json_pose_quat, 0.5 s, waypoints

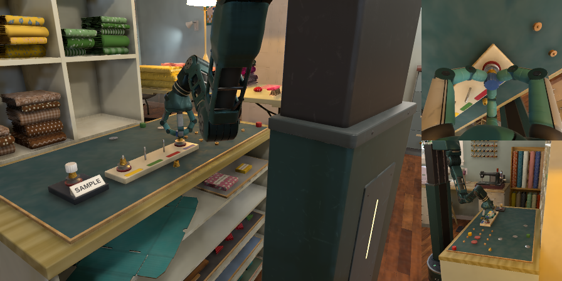R 493 -156 839, 0 0 -100, -89 -45 0, 20, tips 0 -18 135, 16 9 135, -17 10 136. Base. Camera -282 418 1145, 69 -65 -32, -68 -73 -1
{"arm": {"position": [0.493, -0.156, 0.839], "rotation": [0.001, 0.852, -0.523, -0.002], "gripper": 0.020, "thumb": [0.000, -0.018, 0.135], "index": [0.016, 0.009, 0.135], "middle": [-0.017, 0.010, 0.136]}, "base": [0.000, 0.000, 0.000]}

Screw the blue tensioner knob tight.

{"arm": {"position": [0.493, -0.156, 0.840], "rotation": [0.001, 0.663, -0.749, -0.002], "gripper": 0.006, "thumb": [0.000, -0.019, 0.135], "index": [0.017, 0.009, 0.136], "middle": [-0.018, 0.010, 0.136]}}
